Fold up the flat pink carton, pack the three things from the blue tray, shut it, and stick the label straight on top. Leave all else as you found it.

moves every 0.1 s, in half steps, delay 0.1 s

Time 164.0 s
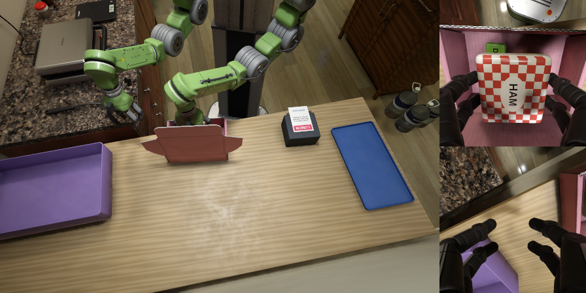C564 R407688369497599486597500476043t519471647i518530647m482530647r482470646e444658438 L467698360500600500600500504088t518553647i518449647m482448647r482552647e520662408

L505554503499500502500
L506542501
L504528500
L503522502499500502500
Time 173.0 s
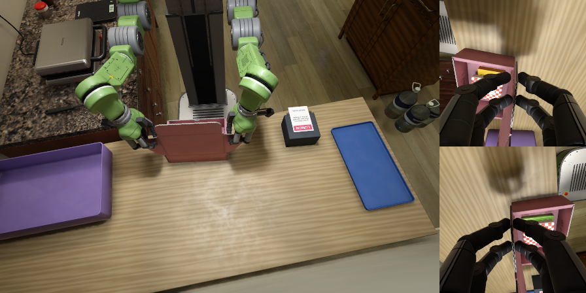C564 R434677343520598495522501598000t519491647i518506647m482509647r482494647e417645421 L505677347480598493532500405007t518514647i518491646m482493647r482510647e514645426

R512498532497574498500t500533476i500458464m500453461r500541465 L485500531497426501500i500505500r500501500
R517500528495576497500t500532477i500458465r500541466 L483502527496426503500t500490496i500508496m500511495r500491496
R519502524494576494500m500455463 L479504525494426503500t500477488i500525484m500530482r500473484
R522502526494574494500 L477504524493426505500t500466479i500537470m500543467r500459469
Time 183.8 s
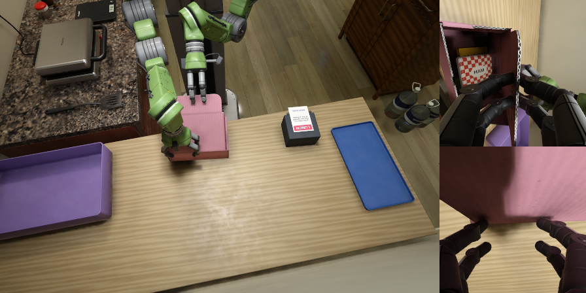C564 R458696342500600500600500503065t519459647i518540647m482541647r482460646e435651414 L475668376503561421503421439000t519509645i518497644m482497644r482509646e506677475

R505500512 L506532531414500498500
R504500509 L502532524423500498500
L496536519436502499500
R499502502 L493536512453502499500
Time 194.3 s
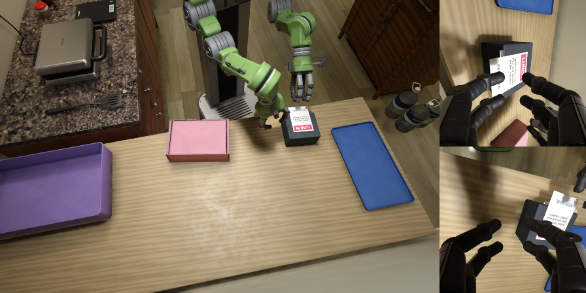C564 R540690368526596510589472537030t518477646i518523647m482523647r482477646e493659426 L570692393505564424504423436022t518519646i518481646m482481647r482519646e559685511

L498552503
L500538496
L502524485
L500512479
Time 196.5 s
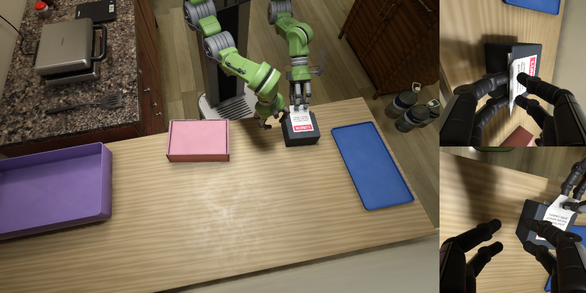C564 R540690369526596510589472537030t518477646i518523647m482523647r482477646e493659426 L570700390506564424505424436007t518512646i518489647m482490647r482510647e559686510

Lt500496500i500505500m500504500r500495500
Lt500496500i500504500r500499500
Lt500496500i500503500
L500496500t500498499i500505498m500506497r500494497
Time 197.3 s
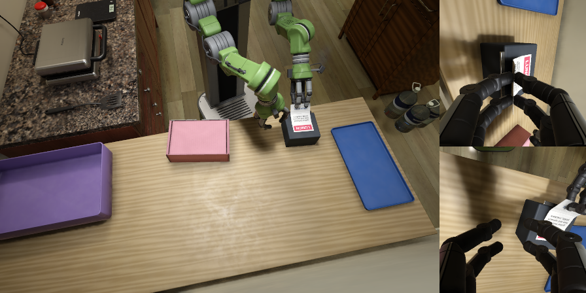C564 R540690369526596510589472537030t518477646i518523647m482523647r482477646e493659426 L570695389506567426505426433000t518507646i518494646m482495646r482507647e560684505

L500442500i500505498
L500438500497500501500
L500436500496500500500
L501440498496500500500
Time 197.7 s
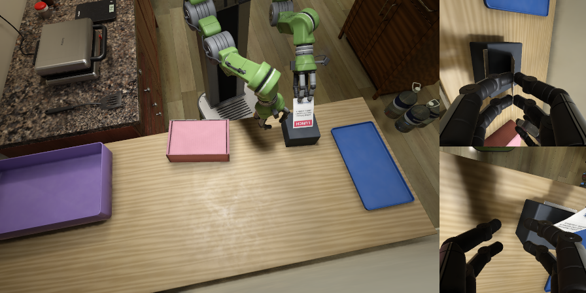C564 R540690369526596510589472537030t518477646i518523647m482523647r482477646e493659426 L570684388506566425505425434000t518507646i518494646m482494646r482507647e560682501

L498464499
L500486500498500499500
hold
hold
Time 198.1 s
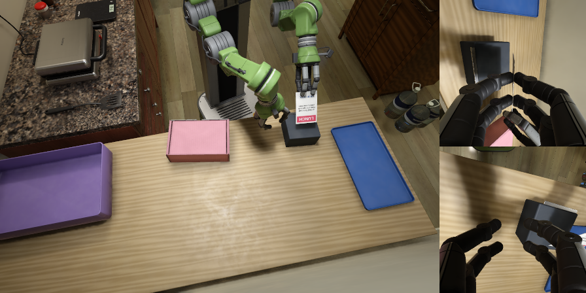C564 R540690369526596510589472537030t518477646i518523647m482523647r482477646e493659426 L570676388506565424505424436000t518507646i518494646m482494646r482507647e560680498

B500499499
B500493491
B499482477
B498469460
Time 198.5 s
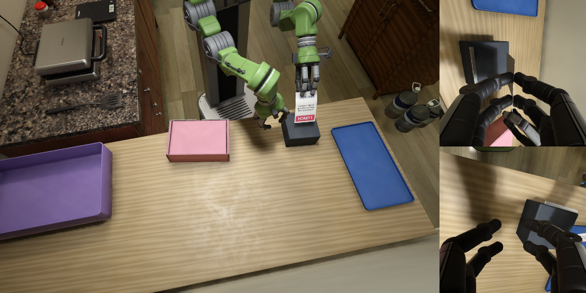C564 R539690368525596510589473536030t518477646i518523647m482523647r482477646e491659426 L569676387505564424504424436000t518507646i518494646m482494646r482507647e559680497

B497457446
B496449436
B496445432
B495446431
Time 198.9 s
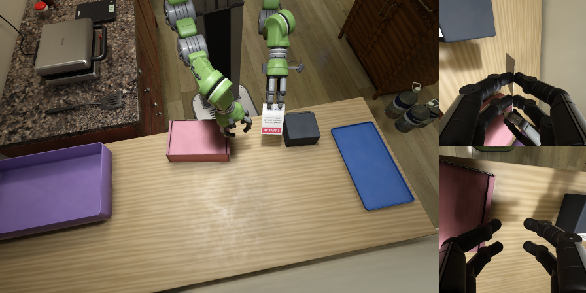C564 R493690357527596505594473520030t518477646i518523647m482523647r482477646e452659424 L526676371492565424493424436000t518507646i518494646m482494646r482507647e533680480

B496449435
B496456444
B497466457
B498479472
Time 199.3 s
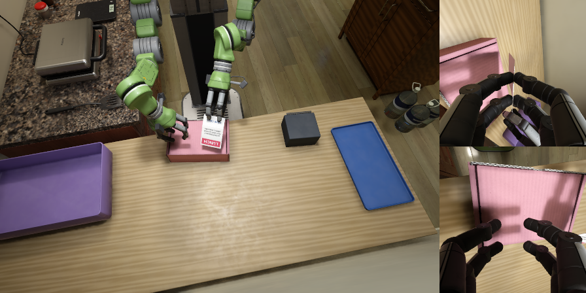C564 R445690356528596500596472502030t518477646i518523647m482523647r482477646e420659428 L479676363479565427481424438000t518507646i518494646m482494646r482507647e509680470

B500491488
hold
hold
hold
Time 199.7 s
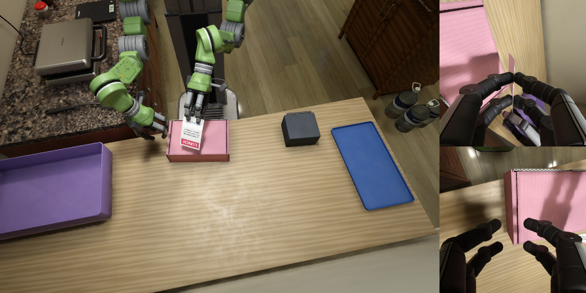C564 R436690357528596499596472499030t518477646i518523647m482523647r482477646e416659429 L471676363476565427479424439000t518507646i518494646m482494646r482507647e506680468

hold
hold
hold
hold
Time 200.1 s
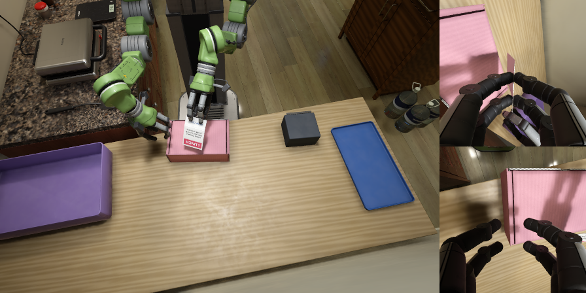C564 R437690357527596499596473499030t518477646i518523647m482523647r482477646e416659429 L472676363476565427479424439000t518507646i518494646m482494646r482507647e506680468

hold
hold
L501508507500486500500
L495518513500470500500
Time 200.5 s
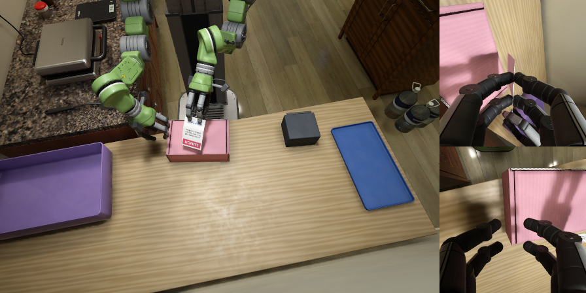C564 R437690357528596499596472499030t518477646i518523647m482523647r482477646e416659429 L472676363476565427479424439000t518507646i518494646m482494646r482507647e506680468

L492522518500464500500
L493522517499466502500
L495528513499474502500
L498536512500482500500
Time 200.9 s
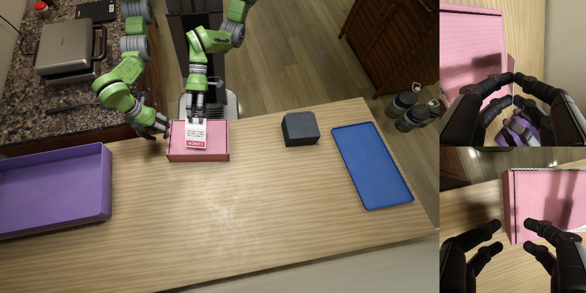C564 R437690357528596499596472499030t518477646i518523647m482523647r482477646e416659429 L471680365493564424495424436000t518507646i518494646m482494646r482507647e505681471

L501536514500490500500
R508498502 L502534517
R538502498499500493500e508500498 L501532519
R572504495500500484500e518510489 L501532519e508504511
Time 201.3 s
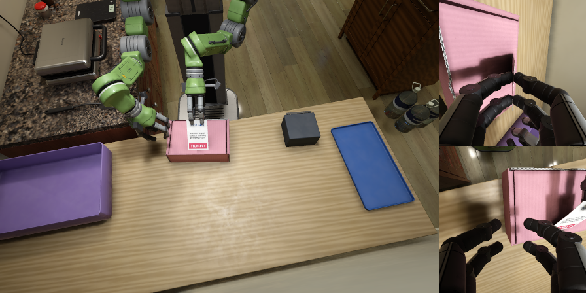C564 R437690357528596499596472499030t518477646i518523647m482523647r482477646e416659429 L471688368500564423500423436000t518507646i518494646m482494646r482507647e506683475

R591506494499500481500 L500532516
R593506493499498481500 L501534514t500496498m500506498r500493497
R592506492499498481500 L500534512
R589510493499500481500 L500530509
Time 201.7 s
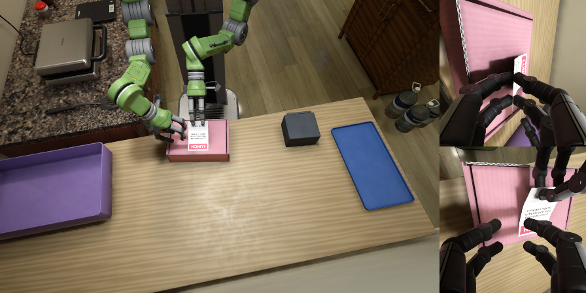C564 R455691355539592500592461500030t518477646i518523647m482523647r482477646e421662426 L471696371500564424500424436000t518507646i518494646m482494647r482507647e508685480

R574522495499500486500 L501520507
R551532499500500491500
R529534502
R512528502
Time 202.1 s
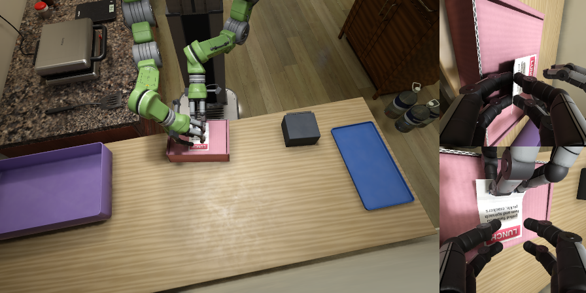C564 R471696354548588501588452500030t518477646i518523647m482523647r482477646e425665425 L471700372500564423500423436000t518507646i518494646m482494647r482507647e510686482

R503524502
R501518503
R500516504t500497501
Rr500497501
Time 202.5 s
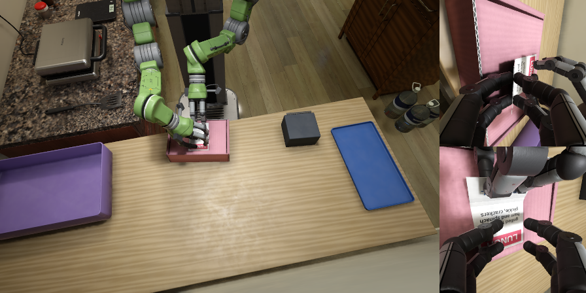C564 R472700353548588500588452500026t519480645i518523647m482523647r482479646e426666426 L471700372500564423500423436000t518507646i518494646m482494647r482507647e510686482

R503512504500500500500t500494503 Lm500507496
R503512504t500493503r500495502
Rt500492503 Li500505498m500506497r500494498
Rt500491503r500494502 L500496504t500498499i500504498m500505498r500495498
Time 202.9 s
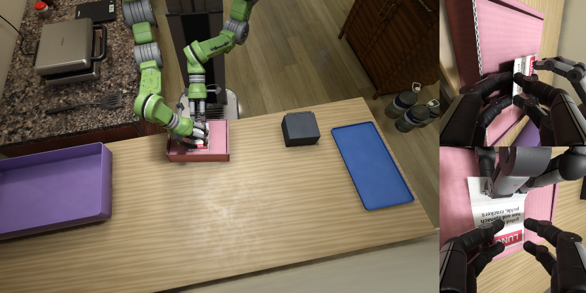C564 R472700353548588500588452500026t519481645i518523647m482523647r482480646e426666426 L471700372500564423500423436000t518507646i518494646m482494647r482507647e509686482

Rt500491503 L501494507i500503499r500496499
Rt500490504r500493502 L500492509t500499499i500502499m500504498
Rt499489504 L500490512t500499500m500504498r500497499
Rt499488504r500493502 L500490512i500502499m500504498
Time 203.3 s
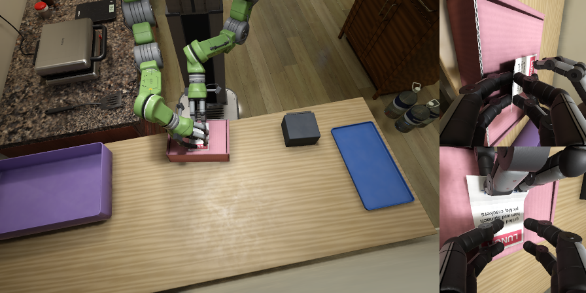C564 R472700353548588500588452500026t519481646i518523647m482523647r482479646e426666426 L471700373500564424500424436000t518508646i518494647m482493648r482507647e510686482

Rr500493502 L499488513t500499500r500498499
Rt499487503r500493502 L499488513i500501499
Rr500493502 L499488513r500499499
Rt499486503r500493502 L500488512t500500499i500502499r500498499
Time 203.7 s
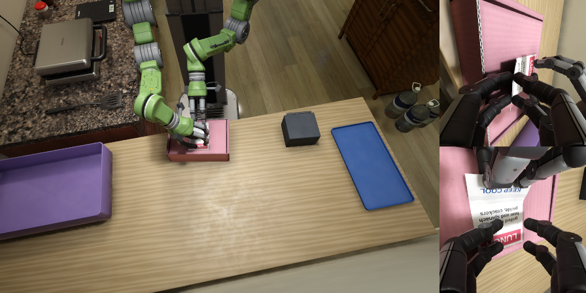C564 R473700354548588500588452500027t519480646i518523647m482523647r482478646e426666426 L471699374500564424500424436000t518508646i518493647m482492649r482506647e510686483

Rr500493502 L499488511m500505497
Rt499486503 L500488512
Rr500492502 L499488513t500500501
Rt499485503 L499494511
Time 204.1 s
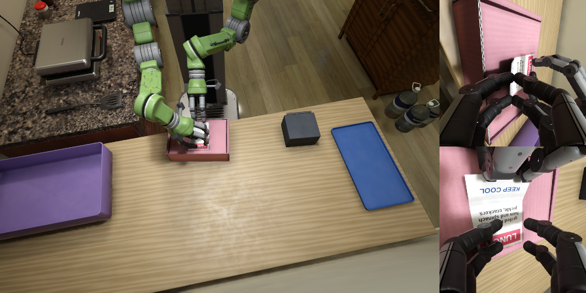C564 R473700354548588500588452500028t518479646i518523647m482523647r482477647e426666426 L471697376500564423500423436000t518508646i518494646m482494647r482505646e510686483

L500496504
L500496504
Rt499485503 L500496504
L500496504
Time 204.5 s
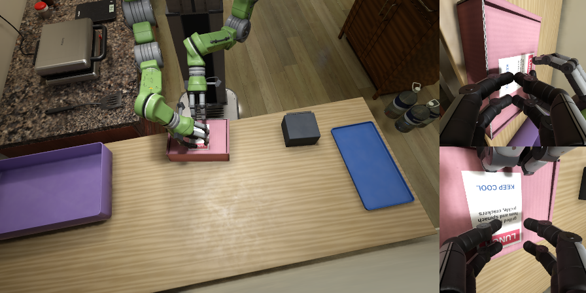C564 R473700354548588500588452500029t518478646i518523647m482523647r482477647e426666425 L471696378499564423500423436000t518508647i518494646m482493647r482506647e511685484

L500496504
L499496506
Rt500485503r500494502 L499496506
L500496504
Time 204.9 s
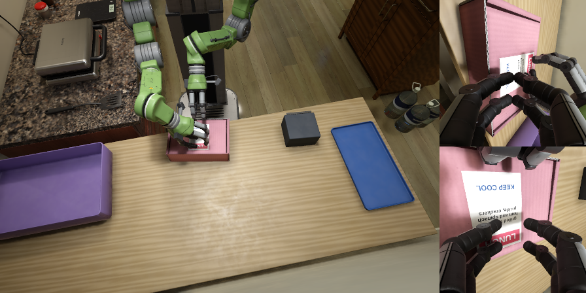C564 R473699354548588500588452500029t518478646i518523647m482523647r482477647e426666425 L471695379500564423500423436000t518508647i518494646m482493647r482506647e511685485

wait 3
Rt500486503
hold
L497502496
hold
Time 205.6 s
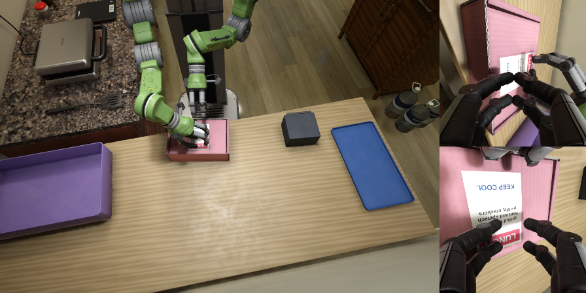C564 R473700354548588500588452500029t518478646i518523647m482523647r482477647e426666425 L471695379500564423500423436000t518508647i518494646m482493647r482506647e512685485

hold
Rr500494501
hold
R496516503 L501498503
R497504505500500500500 L505490519t500503500i500497500m500499499r500502500
R496492507500502500500 L513482535t500510500i500489501m500490500r500510500
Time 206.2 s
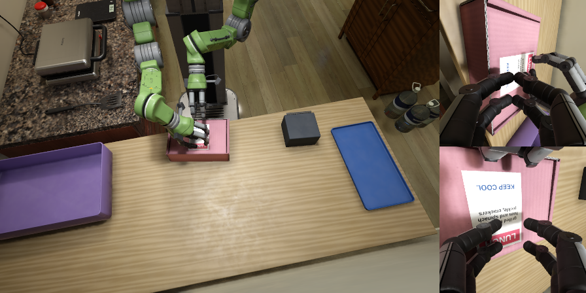C564 R473699354548588500588452500029t518478646i518523647m482523647r482477647e426666425 L471695379500564423500423436000t518508647i518494646m482493647r482506647e511685485

R496480511 L531476543t500514500i500484501m500485500r500516500
R497474517t499491502r500501500 L552474546i500486500m500486500
R503480531t500503500r500505499 L572474543m500491500
R507490545t500510498 L587476542
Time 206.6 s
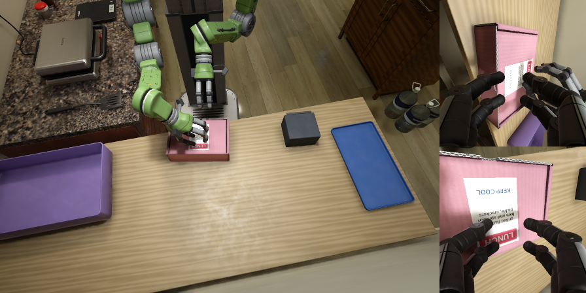C564 R473696356548588499588452499042t518465649i518523647m482523647r482472648e426666427 L480690388499564423500423436026t518522647i518480647m482480647r482520647e517684493

R510496552t500511498 L593476539499502497500
R509502549t500507498 L586478535
R505516535r500501500 L553486520500500500500
R503524520
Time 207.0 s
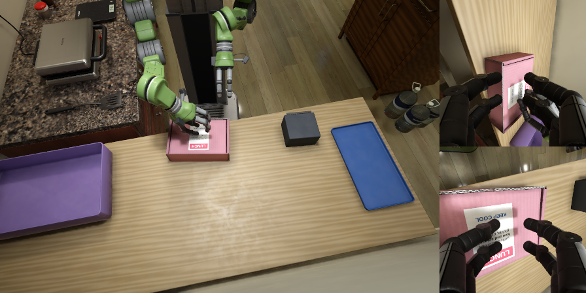C564 R475696367548588499588452499030t518476647i518523647m482523647r482476647e426672435 L499685396498564423499423436029t518523647i518477646m482477647r482523647e519680509

R501526507 L500500500
R499522502
R499516502
R498516503
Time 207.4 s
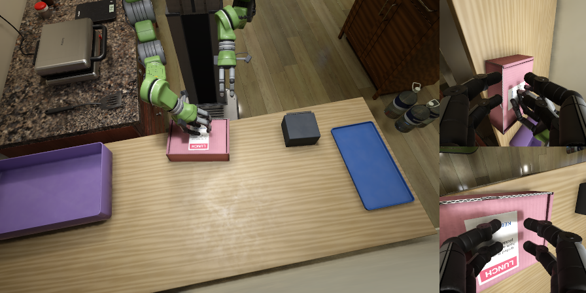C564 R475700367548588499588452499029t518478646i518523647m482523647r482478646e425673437 L499685396499564424499424436029t518523647i518477646m482477647r482523647e519680509

hold
Rr500497501
R503512502t501496502r500496501
Rt501495502r500495502
Rt501494503r500494502
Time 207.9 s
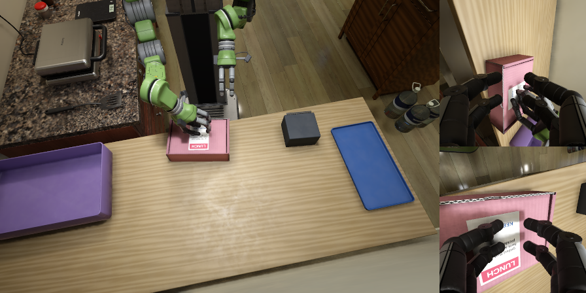C564 R474701367548588499588452499026t518481645i518523647m482523647r482480645e425674437 L499685396499564423499423436029t518523647i518477646m482477647r482523647e519680509

Rt501493503r500493502
hold
Rt500492502r500493502
Rt500492502r500492502
Rt500491502 L502500501
hold
Rt500491503r500492503
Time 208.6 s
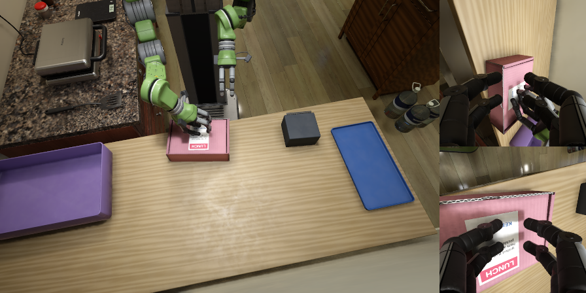C564 R475700367548588499588452500028t518479646i518523647m482523647r482479646e425674437 L499685396499564423499423436029t518523647i518477646m482477647r482523647e519680509

Rt500491503
Rt500490503r500492503
R496502503t500485502i500505500m500505500r500486502
R492478502t500483502r500485502 L501500498
R479456497502502501500t500484501r500485501
R464444496501500503500t500496500r500496499
